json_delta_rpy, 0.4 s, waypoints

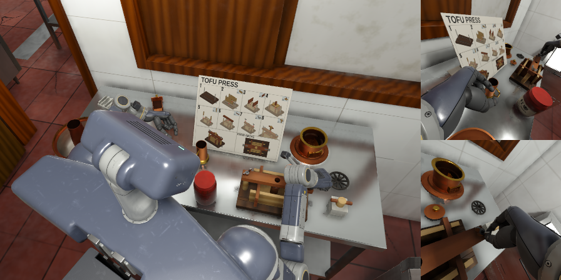R 570 -273 162, 7 -6 -100, 85 -52 9, 0, tips 15 41 124, 17 55 125, 6 45 62, -10 43 56, -22 42 51. L 470 311 202, -23 -73 -65, -96 30 0, 5, tips 15 -32 125, 16 -61 125, 6 -44 74, -10 -40 66, -22 -39 60. Base. Camera -107 -258 1179, 51 34 -79, 53 -85 -2

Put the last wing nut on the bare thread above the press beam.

{"right": {"position": {"x": -3.7, "y": 3.6, "z": 0.4}, "rotation": {"roll": -0.1, "pitch": 0.0, "yaw": -13.3}, "thumb": {"thumb_x": 2.6, "thumb_y": 9.5, "thumb_z": -3.1}, "index": {"index_x": 1.2, "index_y": -10.9, "index_z": -4.2}, "middle": {"middle_x": 0.0, "middle_y": -0.9, "middle_z": 0.4}, "ring": {"ring_x": -0.2, "ring_y": -0.2, "ring_z": 0.0}, "little": {"little_x": 0.6, "little_y": -0.9, "little_z": 0.8}}, "left": {"position": {"x": -0.4, "y": 0.2, "z": 0.2}, "rotation": {"roll": -0.1, "pitch": 0.0, "yaw": 0.0}, "thumb": {"thumb_x": 0.2, "thumb_y": -0.1, "thumb_z": 0.0}, "index": {"index_x": -0.5, "index_y": 0.0, "index_z": 0.0}, "middle": {"middle_x": 0.0, "middle_y": 0.1, "middle_z": -0.1}, "ring": {"ring_x": 0.0, "ring_y": 0.1, "ring_z": 0.0}, "little": {"little_x": 0.2, "little_y": 0.0, "little_z": 0.0}}}
